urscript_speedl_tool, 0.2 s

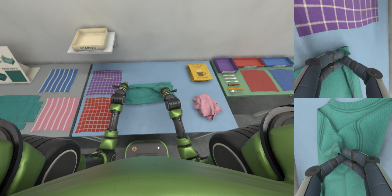R 124 726 444, -6 84 54, 31 53 -79, 0, tips 0 -4 143, 12 6 145, -12 6 145. L -182 736 499, -7 80 59, 31 -55 78, 0, tips 0 6 142, 12 -7 145, -12 -6 145. Base. Camera 1531, 0 88 48, 100 0 0

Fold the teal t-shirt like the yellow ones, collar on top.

speedl(in_tool([0.001, 0.012, -0.003, 0.00, 0.00, 0.00]), a=5) # right
rq_move(255) # right
set_thumb([0.000, 0.000, 0.000]) # right
set_index([0.000, 0.000, 0.000]) # right
set_middle([0.000, 0.000, 0.000]) # right
speedl(in_tool([-0.004, -0.011, -0.003, 0.00, 0.00, 0.00]), a=5) # left
rq_move(255) # left
set_thumb([0.000, 0.000, 0.000]) # left
set_index([0.000, 0.000, 0.000]) # left
set_middle([0.000, 0.000, 0.000]) # left
set_base([0.000, 0.000, 0.00])
